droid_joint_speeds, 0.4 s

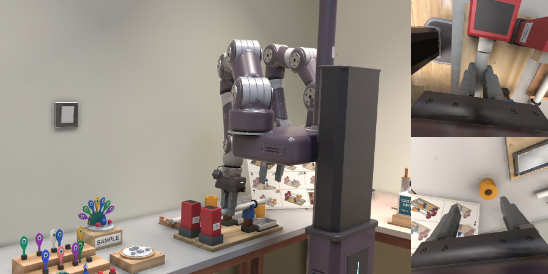R joints 14 36 32 127 -1 -27 -3, 314 -255 156, 20 -3 -98, 17 99 0, 76. L joints -34 40 48 117 10 -24 -66, 218 95 104, 3 7 -100, 100 -2 3, 19. Torso joints 851. Base. Camera -815 1225 509, 71 -70 -10, -70 -71 2

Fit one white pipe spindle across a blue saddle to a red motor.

[0.08, 0.01, 0.00, -0.01, -0.07, 0.00, -0.01, 0.19, -0.25, 0.03, -0.08, -0.06, 0.13, 0.14, 0.13, 0.67, 0.000, 0.001, 0.004, 0.004]
